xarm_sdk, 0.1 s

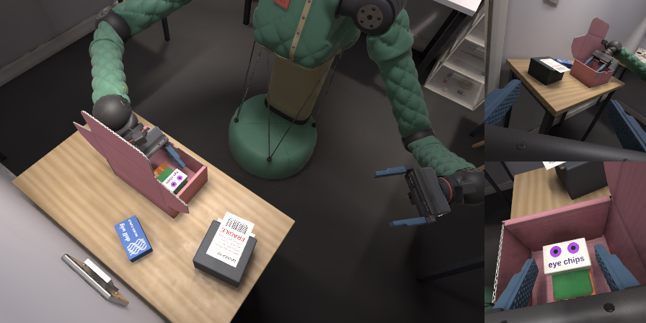R 826 42 70, 1 77 -64, 100 -1 0, 73. L 600 528 168, 68 -73 -8, -72 -69 10, 110. Base. Camera 1054 368 788, -45 -23 -86, -57 82 8
right.set_servo_cartesian([826.2, 41.5, 70.0, -179.9, -50.0, 89.3])
right.set_gripper_position(567)
left.set_servo_cartesian([600.1, 528.0, 167.6, 129.1, -82.4, 4.2])
left.set_gripper_position(850)
base.move(0.0, 0.0, 0.0)

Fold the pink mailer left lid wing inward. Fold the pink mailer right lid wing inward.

right.set_servo_cartesian([823.5, 28.3, 107.5, -180.2, -48.8, 90.0])
left.set_servo_cartesian([625.4, 494.0, 176.8, 163.1, -78.8, -32.4])
left.set_gripper_position(541)
